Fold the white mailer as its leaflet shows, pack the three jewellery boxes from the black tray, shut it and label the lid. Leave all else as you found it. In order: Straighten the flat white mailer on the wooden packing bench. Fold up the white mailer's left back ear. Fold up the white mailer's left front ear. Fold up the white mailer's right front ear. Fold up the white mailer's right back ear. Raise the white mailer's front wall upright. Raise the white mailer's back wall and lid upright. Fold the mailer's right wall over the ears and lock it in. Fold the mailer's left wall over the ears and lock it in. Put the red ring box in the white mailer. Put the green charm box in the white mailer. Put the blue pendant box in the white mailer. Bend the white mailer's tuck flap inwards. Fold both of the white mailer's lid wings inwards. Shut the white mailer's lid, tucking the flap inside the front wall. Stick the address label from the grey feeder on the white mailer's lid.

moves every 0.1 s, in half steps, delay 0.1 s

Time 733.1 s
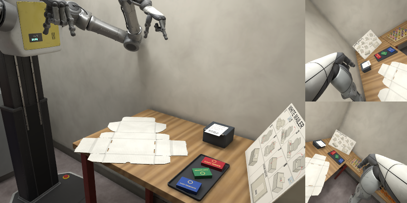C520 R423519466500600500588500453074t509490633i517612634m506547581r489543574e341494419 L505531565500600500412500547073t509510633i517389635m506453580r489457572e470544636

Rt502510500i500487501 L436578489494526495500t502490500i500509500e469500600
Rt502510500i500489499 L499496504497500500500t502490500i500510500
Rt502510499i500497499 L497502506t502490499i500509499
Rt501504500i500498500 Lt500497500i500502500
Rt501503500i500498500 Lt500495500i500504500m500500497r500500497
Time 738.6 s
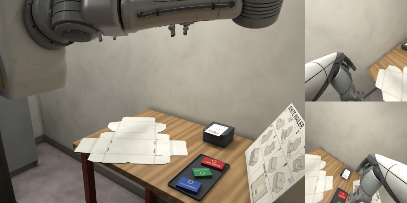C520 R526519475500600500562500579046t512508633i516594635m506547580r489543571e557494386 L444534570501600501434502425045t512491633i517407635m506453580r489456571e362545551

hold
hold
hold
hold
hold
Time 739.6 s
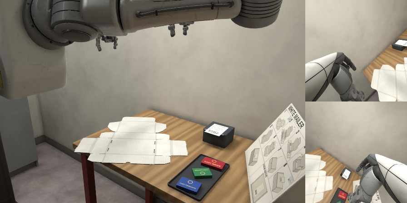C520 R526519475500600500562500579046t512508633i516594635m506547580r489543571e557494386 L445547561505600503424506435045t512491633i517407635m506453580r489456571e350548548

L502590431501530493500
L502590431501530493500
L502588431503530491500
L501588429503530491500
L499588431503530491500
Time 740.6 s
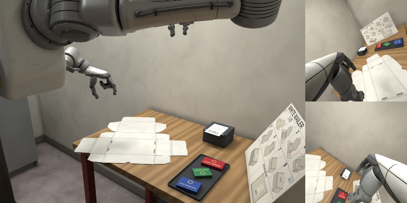C520 R526519475500600500562500578046t512508633i516594635m506547580r489543571e557494386 L447597523521598501403521488045t512491633i517407635m506453580r489456571e327575516

L501582438501528493500
L499550460501518496500
hold
hold
hold
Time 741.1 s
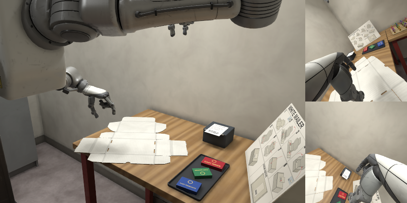C520 R526519475500600500562500578046t512508633i516594635m506547580r489543571e557494386 L448614510526597498404526506045t512491633i517407635m506453580r489456571e324578510

hold
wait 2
R496496496 L496498499
hold
L499498499
hold
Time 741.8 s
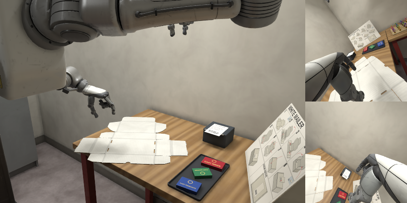C520 R525518475500600500562500579046t512508633i516594635m506547580r489543571e557494386 L447613510526597498404526506045t512491633i517407635m506453580r489456571e323578510

hold
R496500499
R490502499500500503500
R482508499500498511500
R470516499501498520500
R456520500501498528500e501522501
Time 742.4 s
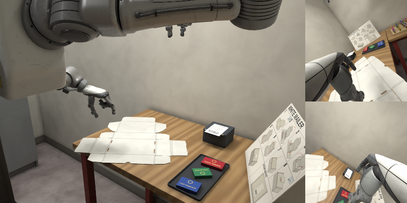C520 R523520475494600500561504579046t512508633i516594635m506547580r489543571e557495386 L447613510526597498404526506045t512491633i517407635m506453580r489456571e324578510

R443524499500496538500e501528499
R432524496500498550500e500534494
R421518494500500558500e500542492
R412508491498504567500e500550492
R409496491495508578500e497562492
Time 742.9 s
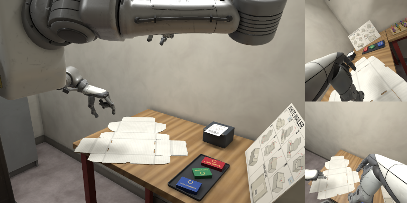C520 R500525474447585500552533579046t512508633i516594635m506547580r489543571e557505385 L448613510526597498404526506045t512491633i517407635m506453580r489456571e324578510

R411480493493512587500e495566485
R421462494489516597500e491570480
R439442500483522605500e488576475
R466426507478528611500e482582472
R500418514471532618500e476586467
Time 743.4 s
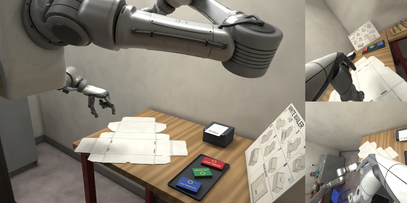C520 R480510475401510509514574565046t512508633i516594635m506547580r489543571e554524379 L448613510526597498404526506045t512491633i517407635m506453580r489456571e324578510

R542420526464536626500e472586457
R585434536459538631500e465586453
R627462540452540636500e457588449
R661502539446538639500e450586445
R675546533444534642500e446580446
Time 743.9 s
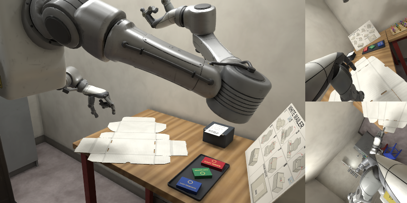C520 R510494486460427555436565541046t512508633i516594635m506547580r489543571e545545366 L448613510526597498404526506045t512491633i517407635m506453580r489456571e324578510

R670584523445526643500e443576449
R645610515448516643500e444572461
R609624518453506640500e448566479
R577632529457500633500e455562501
R550640549458498623500e465558525
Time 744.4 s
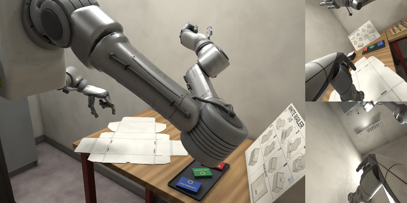C520 R547521493542465584409481537046t512508633i516594635m506547580r489543571e534558357 L448613510526597498404526506045t512491633i517407635m506453580r489456571e324578510

R531656573451500608500
R508672585439500585500e487544573
R490676578433496563500e492534578
R471666560432488543500e498522578
R455652540433482530500e501514575
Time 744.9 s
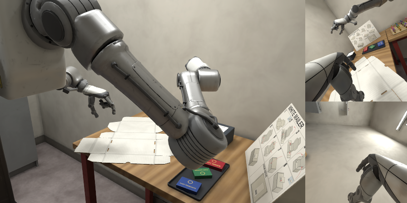C520 R552570512538546580444443560046t512508633i516594635m506547580r489543571e529570371 L448613510525597498403526506045t512491633i517407635m506453580r489456571e324578510

R441632522437476523500e502508571
R432610508441472522500e505502568
R428588498448468520500e505498565
R426570491455466518500e505496559
R427554484461464518500e505494556
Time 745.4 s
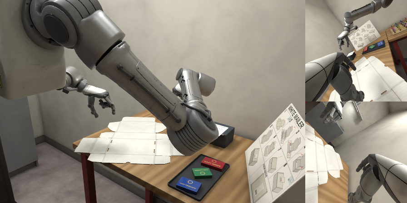C520 R534604515507587549436467569046t512508633i516594635m506547580r489543571e529573388 L448613510526597498404526506045t512491633i517407635m506453580r489456571e324578510

R433538478467464515500e503492552
R438524478471468514500e501492548
R448516479476472513500e500494544
R457508482482474510500e500494538
R467504483486478509500e501494531
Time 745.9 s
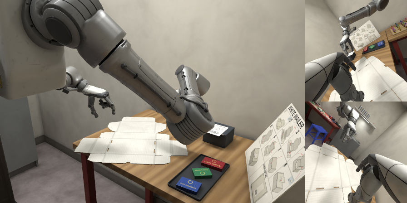C520 R516613509484596522421474555046t512508633i516594635m506547580r489543571e529572400 L447613510526597498404526506045t512491633i517407635m506453580r489456571e324578510

R475500485489484506500e501494525
R483500489492490506500
R490498493496494504500
hold
hold
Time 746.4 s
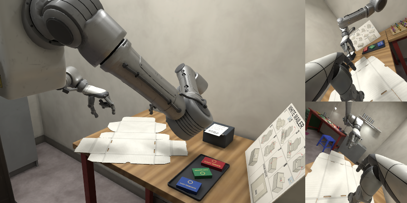C520 R511614506477596513416474548046t512508633i516594635m506547580r489543571e529571405 L447613510526597498404526506045t512491633i517407635m506453580r489456571e323578510

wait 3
R501498499
hold
R501498499
hold
hold
R496538502497498492500 L499536499500500508500
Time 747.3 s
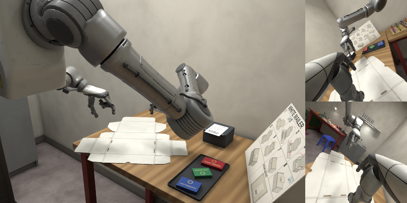C520 R511614506477597513416474548046t512508633i516594635m506547580r489543571e529571405 L447613510526597498404526506045t512491633i517407635m506453580r489456571e323578510

R495576506492498485500 L500576500501498517500
R495590509490498482500 L503590503502498518500
R493588510491498480500 L503588503502498518500
R493588507491498480500 L503586500501498520500
R493584504492498482500 L500584497502498518500
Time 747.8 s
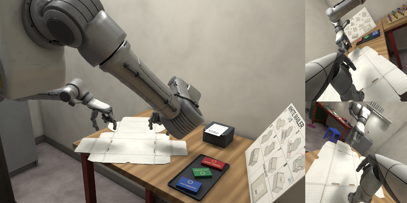C520 R511635508491599504413490548046t512508633i516594635m506547580r489543571e525573411 L447635511510599499401510505045t512491633i517407635m506453580r489456571e329582508

R494574503495498487500 L499576499502498513500
R496562502498500493500 L499562499502498507500
R499544499 L500544500
R500530497 L500530497
R499514499 L499514499
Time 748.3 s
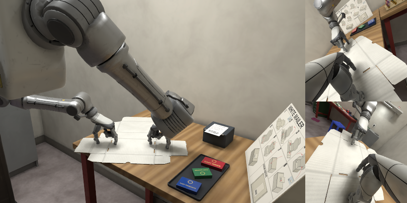C520 R511652509498600501412498547046t512508633i516594635m506547580r489543571e518577418 L447652511502600500400502503045t512491633i517407635m506453580r489456571e336587504

hold
hold
hold
R500508494500502503500 L499506501499504499500t500501501
R498506490500506503500 L499508507499508499500
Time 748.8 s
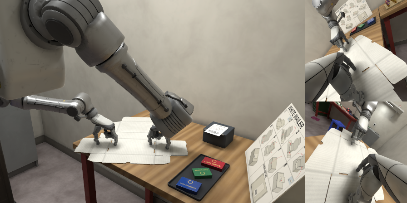C520 R510652509499600501412499548046t512508633i517594635m506547580r489543571e518577419 L447652511501600500400501504045t512491633i516407635m506453580r489456571e337587504

R497506483500514503500t500500501 L499508518500512497500
R495506479500518503500 L498508526500518497500
R494506475500522503500 L499508530500524497500i499499500
R492508471500526503500 L501508534500526497500
R489508471500528503500 L501508537500528497500t500499500
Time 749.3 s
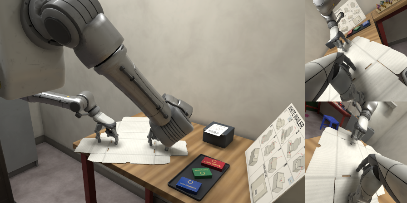C520 R510652505500600501420499560046t512508633i516594635m506547580r489543571e517579411 L448652516501600500402501519047t512493633i516406635m506453580r489456571e339581515

R488508469500530503500t500501500 L503508538500530497500
R488508469502530504500 L504508537498530496500i500501500
R484506471503528503500 L507508537497528497500e537456557
R482508472501528501500t500501500 L508508535499528499500
R484508474500528503500 L509506531499528499500
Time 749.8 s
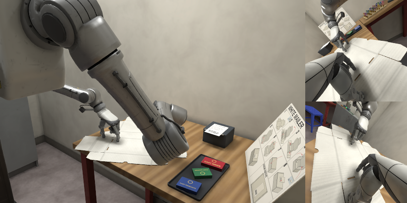C520 R507652498500600501438499579047t512508633i516594635m506547580r489543571e513586397 L450653525501600499410501544046t512492633i516406634m506453580r489456571e347569532

R482508478502524504500 L508506527499526499500
R482506481502520504500 L508506524500522497500
R485506483500516503500 L506506517497516497500t500500501i500501500
R490506488501512501500 L505506510497510497500
R494502492 L502500504499506499500
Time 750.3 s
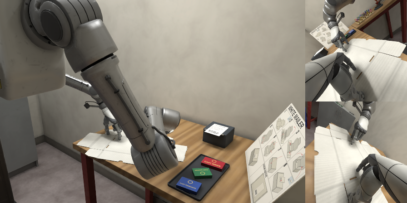C520 R503652494500600501454499589046t512508633i516594635m506547580r489543571e505591388 L453652531501600499420501560046t512492633i516406634m506453580r489456571e357562541

R497494494 L499494501
R498478496 L499478499
R500464497 L498466496
R497474497 L498474496t500500499
R497490497t500499500
